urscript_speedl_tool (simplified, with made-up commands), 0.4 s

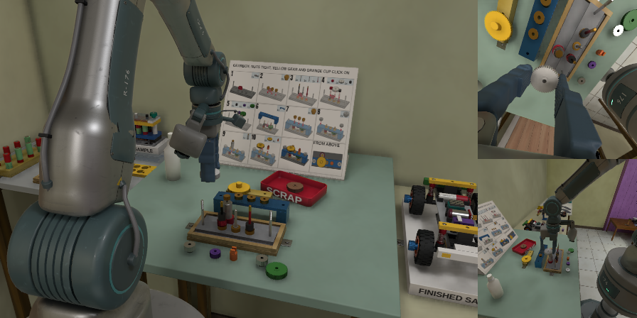R -70 437 890, 0 100 -1, -11 -1 -99, 44. Base. Camera 579, 0 40 91, 100 0 0

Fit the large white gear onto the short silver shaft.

speedl(in_tool([0.134, 0.118, 0.047, 0.00, -0.01, 0.38]), a=5)
rq_move(149)
set_base([0.000, 0.000, 0.000])
